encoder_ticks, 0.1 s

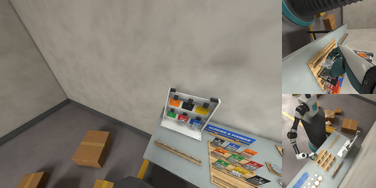R joints -3 53 56 -73 71 15, 385 -480 59, 64 0 -77, -21 96 -17, 40, tips 16 20 125, 21 70 125, 4 79 126, -13 74 122, -28 72 109. Torso joints 439. Base. Camera 69 31 751, 72 35 -60, 43 -90 0
2012,2654,2689,1215,2853,2220,40,16,20,125,21,70,125,4,79,126,-13,74,122,-28,72,109,439,0,0,2048

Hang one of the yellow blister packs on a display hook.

1987,2679,2810,1209,2817,2326,24,16,29,123,21,69,125,4,71,125,-12,71,121,-28,72,109,439,0,0,2048
